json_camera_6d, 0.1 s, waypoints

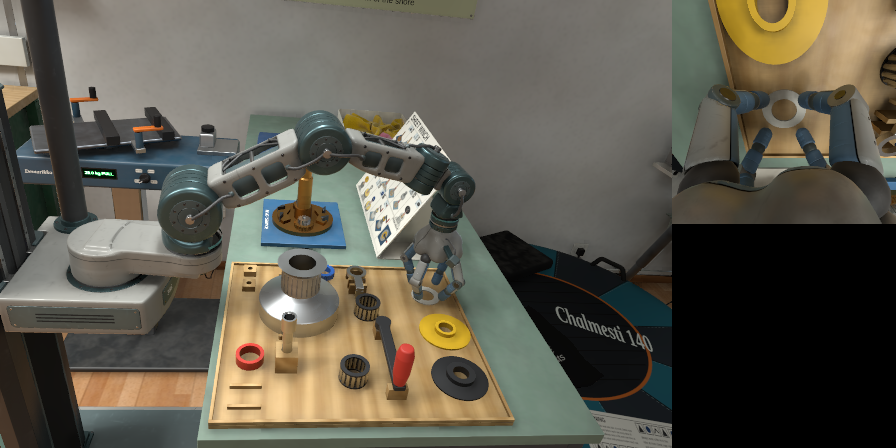R 210 141 1146, -11 86 50, -77 -39 51, 58, tips 0 -39 157, 38 0 157, 0 39 157, -38 0 157. Base. Camera 1550, 10 -86 -50
{"arm": {"position": [0.210, 0.141, 1.146], "rotation": [-0.635, 0.329, -0.699, -0.765, -0.391, 0.511], "gripper": 0.058, "thumb": [0.000, -0.039, 0.157], "index": [0.038, 0.000, 0.157], "middle": [0.000, 0.039, 0.157], "ring": [-0.038, 0.000, 0.157]}, "base": [0.000, 0.000, 0.000]}

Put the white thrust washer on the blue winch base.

{"arm": {"position": [0.208, 0.150, 1.151], "rotation": [-0.625, 0.337, -0.704, -0.774, -0.386, 0.502], "gripper": 0.058, "thumb": [0.000, -0.039, 0.157], "index": [0.038, 0.000, 0.157], "middle": [0.000, 0.039, 0.157], "ring": [-0.039, 0.000, 0.157]}, "base": [0.000, 0.000, 0.000]}
